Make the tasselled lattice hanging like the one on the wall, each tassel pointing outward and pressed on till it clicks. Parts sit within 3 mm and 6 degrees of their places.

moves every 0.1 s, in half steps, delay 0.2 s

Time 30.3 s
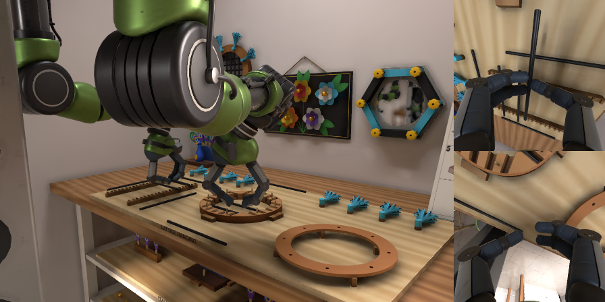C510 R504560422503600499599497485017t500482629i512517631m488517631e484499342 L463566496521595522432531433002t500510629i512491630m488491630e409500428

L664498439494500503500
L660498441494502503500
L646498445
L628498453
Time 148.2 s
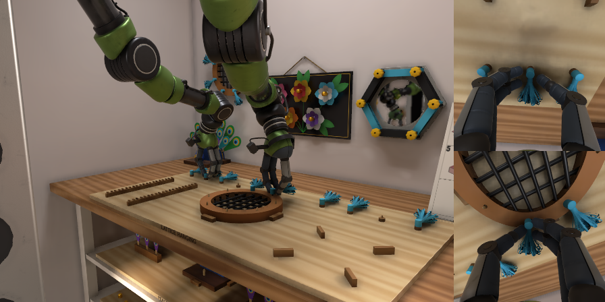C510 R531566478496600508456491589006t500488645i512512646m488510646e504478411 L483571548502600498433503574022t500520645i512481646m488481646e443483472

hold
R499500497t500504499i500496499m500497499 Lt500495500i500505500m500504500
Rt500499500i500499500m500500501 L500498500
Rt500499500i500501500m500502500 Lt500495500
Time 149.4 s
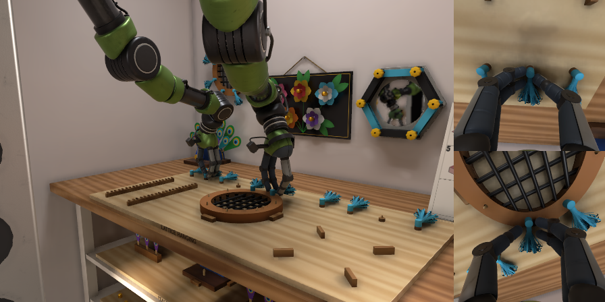C510 R531565478496600508456491589021t500480645i512518646m488518647e504478410 L483571548502600498433503574009t500513646i512487647m488488647e444483472

R491484504 L500482496t500492497
R484490507 L500478496m500506498
R479496513 L499474497
R477502512 L499474497
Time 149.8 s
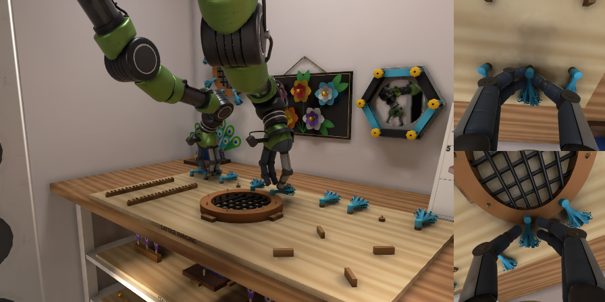C510 R530562478496600509456491589022t500480646i512519646m488519647e503479409 L483570548502600498433503574006t500511645i512488647m488488646e443483472

R480506511 L499476497
L499484497
hold
hold
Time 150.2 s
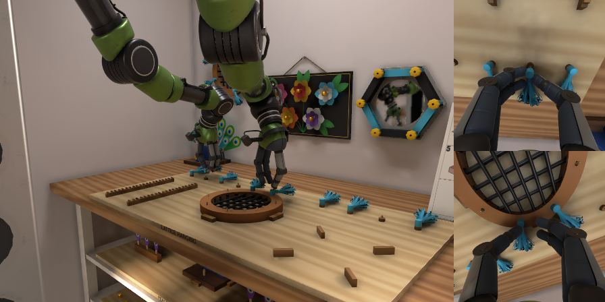C510 R527562481496600508456491589021t500480646i512519646m488519647e502478411 L483566548502600498433503574006t500511645i512488647m488488646e442484470

hold
R498504499
R498510499 L499496497
R499518497 L499490497
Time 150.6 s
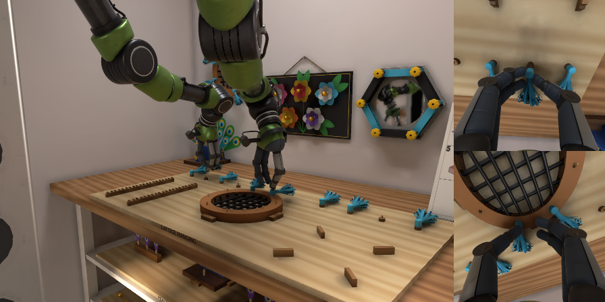C510 R526562481496600508456491590021t500480646i512519646m488519647e502477412 L483565548502600498433503574006t500511645i512488647m488488646e442485470

R499524497 L499480497
R499528497t500499500 L501468494498496499500
R497530498 L501460489498490499500
R497532498 L501464473494476494500
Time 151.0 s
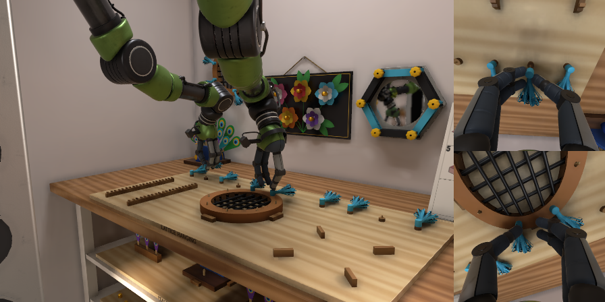C510 R527563481497600508456492590021t500480645i512519646m488519647e503476413 L483563547502600498433503574006t500511645i512488647m488488646e442485470

R497532498t500498503 L501474454490458490500
R497532498 L498486430487436483500
Rt500498504 L497496408486418480500
L498500393488406477500
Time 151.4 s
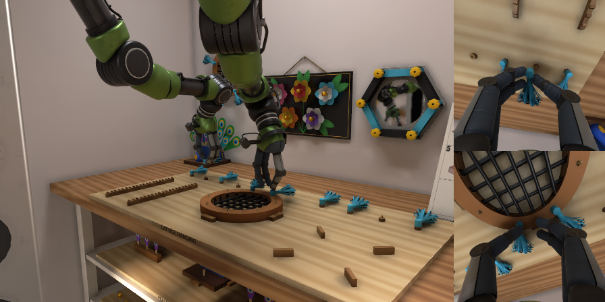C510 R527563481498600507457493590021t500481643i512519646m488519647e503474415 L483558542506600496423508563006t500511645i512488647m488488646e440486468

R497530498t500497505 L497502383491398476500
R497524498 L497500379493394475500
R497516498t500497505 L497500376498392476500
R497502498t500497504 L498500374500392475500
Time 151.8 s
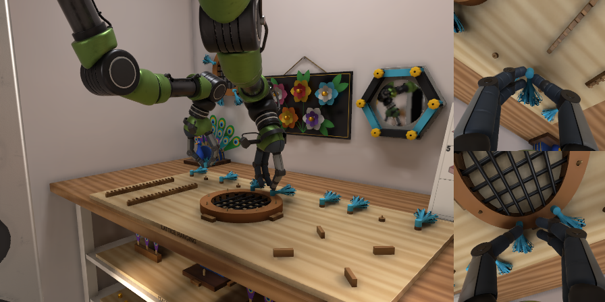C510 R527563481498600506457493590021t500481644i512519646m488519647e503473416 L483558525522598498404522516006t500511645i512488647m488488646e434492459

R499488497 L498500374504392477500
R508482493503496502500t500497502 L499500373505392482500
R522478490503492502500 L498498370505392487500
R549480479501482498500t500500499 L498496370500392496500
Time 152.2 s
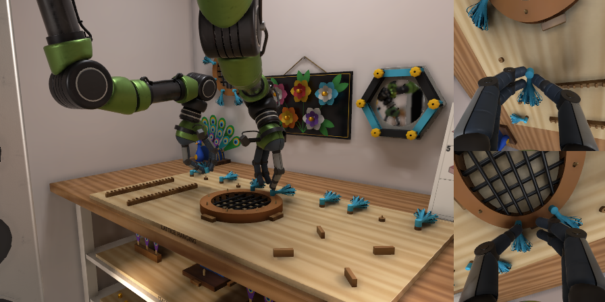C510 R526562481497600507456492590022t500479648i512519646m488519647e502475414 L483558506531594516415535460006t500511645i512488647m488488646e423498444

R574488471499474497500t500502497 L498498370492392502500
R606496463497462498500 L500498374483390506500
R627498459495456497500 L502500375478392506500t500493497i500509496
R627500459495456497500 L504500380475394504500
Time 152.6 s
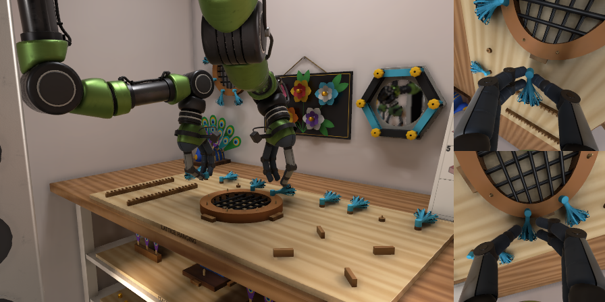C510 R534560478496600507447492585022t500479646i512519646m488519647e504479410 L483558486519593532453537420006t500511645i512488647m488488646e412500432

R614504461496460495500 L502500386473400503500
R584512469498468496500 L500502403472414500500
R557522477498478496500 L499506421472432496500
R530524487 L498516446473452494500
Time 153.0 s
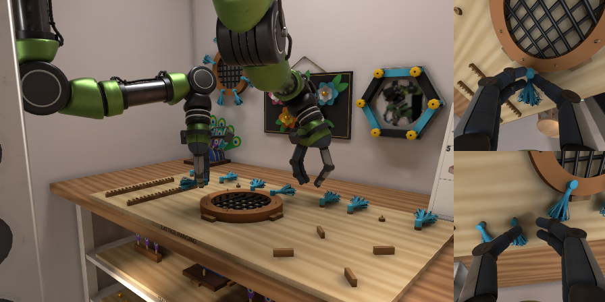C510 R554560472496600503429495570022t500480645i512519646m488519647e511479406 L483558468499597525505525403006t500512645i512488646m488489646e408500429

R513520494 L499526469474472492500
R504512498 L499528486479486493500
L500522496483494493500
L499514497489498496500
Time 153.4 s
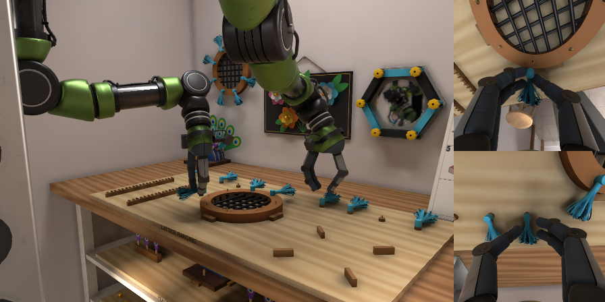C510 R560564470497600502424496565022t500480645i512519646m488519647e514478406 L483560459497599510531510405006t500512645i512488646m488489646e404499427

L498508499
L498504499
hold
hold
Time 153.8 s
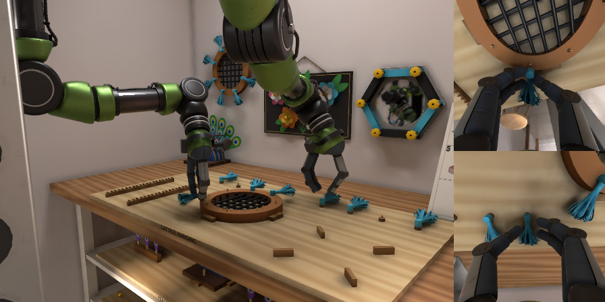C510 R560564470497600502424496565022t500480645i512519646m488519647e514478407 L483563459499600503533503406006t500512645i512488646m488489646e405499427

hold
hold
R498500499
L498500499
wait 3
R501510498 L503502499
R504522498 L506502501
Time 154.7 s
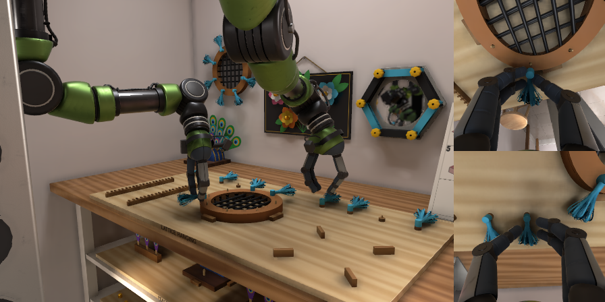C510 R560564471497600502424496565022t500480645i512519646m488519647e514478407 L482563459499600503532503405006t500512645i512488646m488489646e405499427

R505530498 L510504503500498500500
R504532498 L511506504
R502524497501500498500 L508510502
R500518496 L504512500
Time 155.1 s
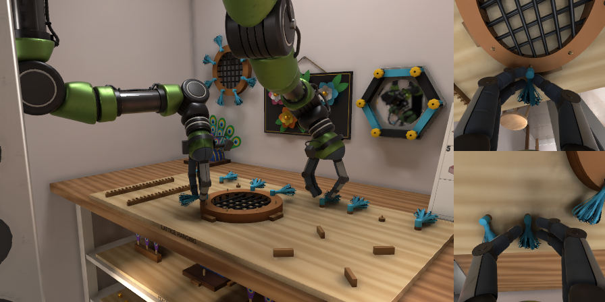C510 R560568471497600502424496565022t500480645i512519646m488519647e515476409 L484564459499600503533503406006t500512645i512488646m488489646e406500427

L501512498
L499512497498500499500
L499510497
hold
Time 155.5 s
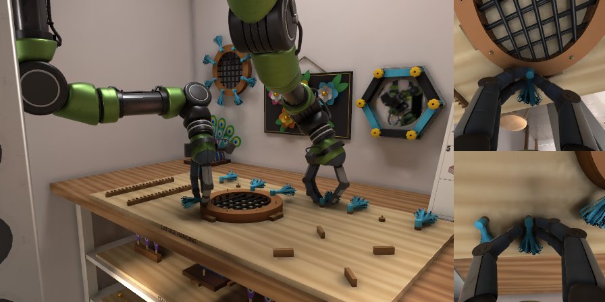C510 R561571470498600502424497565022t500480645i512519646m488519647e516474411 L484566460499600503533503406006t500512645i512488646m488489646e407500428

hold
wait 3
R498498496t500505500i500495500m500495500 Lt500495498i500506498m500504498
L498500499t500498499i500502499m500501499
Rt500505500m500495500 Lt500501500i500499500m500499500
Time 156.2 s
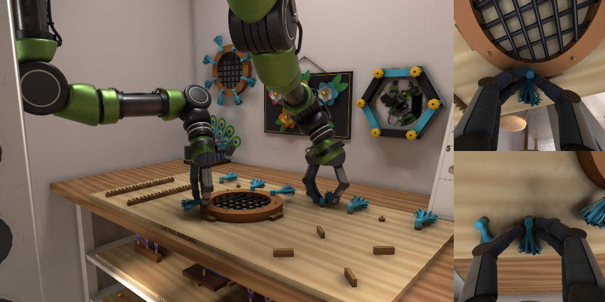C510 R561571470498600502424497565022t500480645i512519646m488519647e516473411 L485567459499600502533502406006t500512645i512488646m488489646e407500428

Rt500505500i500495500m500494500 Lt500502500i500498500m500498500
Rt500505500i500495500m500495500 Lt500503500i500497500m500497500
Rt500505500i500495500m500494500 L499496497t500505500i500496500m500495500
Rt500502499i500499499m500498499 L499488497t500507500i500495500m500495500
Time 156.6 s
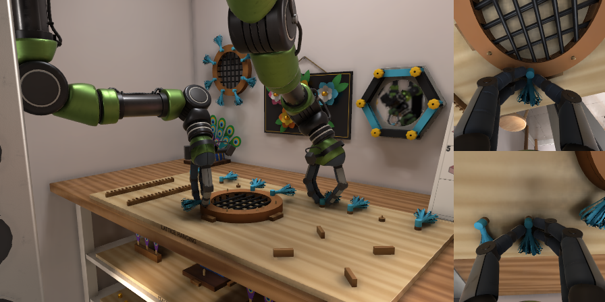C510 R561571470498600502424497565011t500486645i512514647m488513647e516474411 L484567460499600502533502406009t500513645i512487647m488487646e407500428

Rt500505497i500496498m500496498 L501480498
R499496497t500509496i500493497m500493497 L501476498
R499492497t500510496i500492497m500493497 L500474500
R498488496m500492497 L499480502
